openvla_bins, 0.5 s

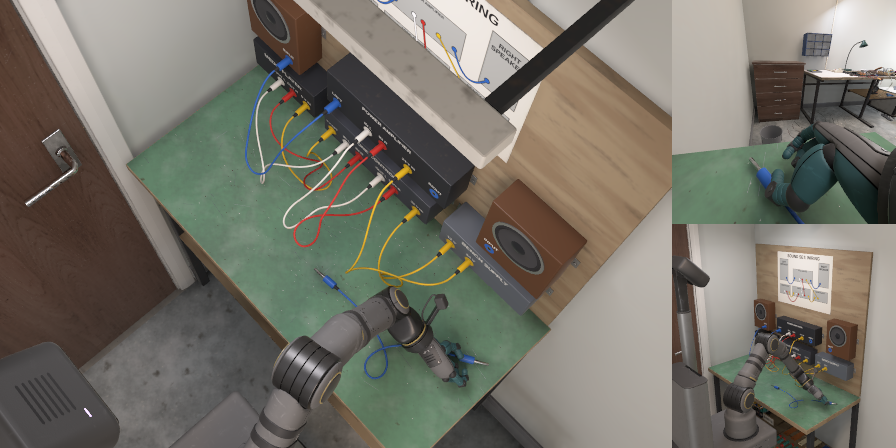R 250 273 1588, 67 15 73, 20 91 -37, 9, tips 14 24 91, 14 55 91, 5 37 62. Base. Camera 1593, 0 -39 -92

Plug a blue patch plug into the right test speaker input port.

112 119 130 126 139 154 30 128 128 128 128 128 128 128 128 128 128 128 128
